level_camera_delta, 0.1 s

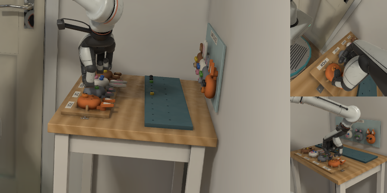R -146 395 1428, 0 100 0, -21 0 98, 13, tips 24 42 155, 25 91 156, 9 62 105, -14 57 94, -30 55 84. Base. Camera 460, 2 28 96, 100 -8 0

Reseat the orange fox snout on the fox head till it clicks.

R501503500500499500499t500500500i499500500m500500501r500500500l500500500
